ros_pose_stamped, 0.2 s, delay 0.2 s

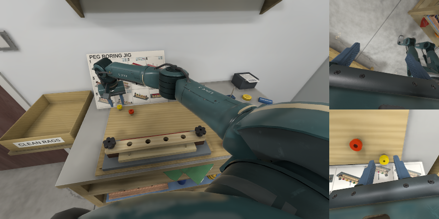R 658 -149 79, 15 -5 -99, 27 96 0, 44. L 271 514 289, 0 0 -100, 0 -100 0, 110. Base. Head -36 42. Camera 97 -49 496, 60 -44 -67, -59 -81 0
right_pose: {position: {x: 0.6584, y: -0.1492, z: 0.0794}, orientation: {x: 0.137, y: 0.987, z: -0.013, w: 0.077}}
right_gripper: {position: 0.0439}
left_pose: {position: {x: 0.2711, y: 0.5135, z: 0.2889}, orientation: {x: -1.000, y: 0.000, z: 0.000, w: 0.000}}
left_gripper: {position: 0.1100}
base: {forward: 0.0000, left: 0.0000, turn_left: 0.000}
head: {pan: -0.626, tilt: 0.731}

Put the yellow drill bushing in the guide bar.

right_pose: {position: {x: 0.6781, y: -0.1570, z: 0.0710}, orientation: {x: 0.100, y: 0.991, z: -0.008, w: 0.087}}
left_pose: {position: {x: 0.2711, y: 0.5136, z: 0.2888}, orientation: {x: -1.000, y: 0.000, z: 0.000, w: 0.000}}
base: {forward: -0.0002, left: -0.0001, turn_left: 0.000}
